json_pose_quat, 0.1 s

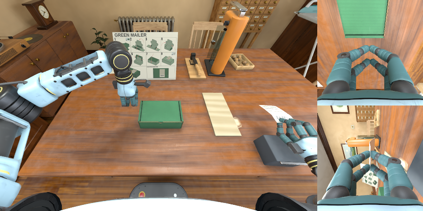R 358 -501 159, 99 -5 -9, -9 0 -100, 0, tips 19 -5 131, 19 5 130, -19 5 130, -19 -6 130. L 460 120 155, 0 0 -100, -100 1 0, 0, tips 19 5 130, 19 -9 130, -19 -6 131, -19 7 130. Base. Head 0 52. Camera 128 -2 558, 62 0 -79, 0 -100 0
{"right": {"position": [0.358, -0.501, 0.159], "rotation": [0.465, -0.509, 0.534, -0.489], "gripper": 0.000, "thumb": [0.019, -0.005, 0.131], "index": [0.019, 0.005, 0.130], "middle": [-0.019, 0.005, 0.130], "ring": [-0.019, -0.006, 0.130]}, "left": {"position": [0.460, 0.120, 0.155], "rotation": [0.001, -0.703, 0.711, 0.001], "gripper": 0.000, "thumb": [0.019, 0.005, 0.130], "index": [0.019, -0.009, 0.130], "middle": [-0.019, -0.006, 0.131], "ring": [-0.019, 0.007, 0.130]}, "base": [0.000, 0.000, 0.000], "head": [0.001, 0.902]}

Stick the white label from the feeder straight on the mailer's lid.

{"right": {"position": [0.412, -0.459, 0.158], "rotation": [0.464, -0.509, 0.535, -0.489], "thumb": [0.019, 0.010, 0.122], "index": [0.019, -0.014, 0.119], "middle": [-0.019, -0.015, 0.118], "ring": [-0.019, 0.014, 0.118]}, "left": {"thumb": [0.019, 0.002, 0.129], "index": [0.019, -0.005, 0.129], "middle": [-0.019, -0.002, 0.129], "ring": [-0.019, 0.004, 0.129]}}
